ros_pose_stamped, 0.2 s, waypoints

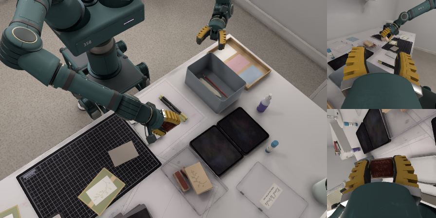R 691 -98 157, 41 57 -72, -22 -70 -68, 49. L 548 224 245, 49 -87 -3, -87 -49 -6, 61. Camera 991 -418 1037, -36 34 -87, 64 77 4
right_pose: {position: {x: 0.6910, y: -0.0983, z: 0.1570}, orientation: {x: -0.909, y: 0.179, z: -0.156, w: 0.343}}
right_gripper: {position: 0.0486}
left_pose: {position: {x: 0.5481, y: 0.2241, z: 0.2452}, orientation: {x: 0.608, y: -0.381, z: 0.612, w: 0.331}}
left_gripper: {position: 0.0614}

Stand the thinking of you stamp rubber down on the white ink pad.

right_pose: {position: {x: 0.6455, y: -0.0950, z: 0.1758}, orientation: {x: -0.856, y: 0.221, z: -0.076, w: 0.462}}
right_gripper: {position: 0.0385}
left_pose: {position: {x: 0.5212, y: 0.1483, z: 0.2420}, orientation: {x: 0.618, y: -0.305, z: 0.610, w: 0.391}}
left_gripper: {position: 0.0599}
